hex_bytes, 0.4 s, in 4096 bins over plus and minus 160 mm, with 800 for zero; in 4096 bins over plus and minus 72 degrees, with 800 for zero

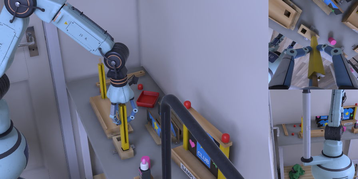R -91 936 1310, 1 100 0, 41 -1 -91, 18, tips 0 -13 145, 17 9 146, -17 9 146. Base. Camera 1100, -3 53 85, 100 5 0

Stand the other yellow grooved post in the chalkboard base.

8556CE6FC8018054F9F9D8008008007F67F480081B7F87F8800800800
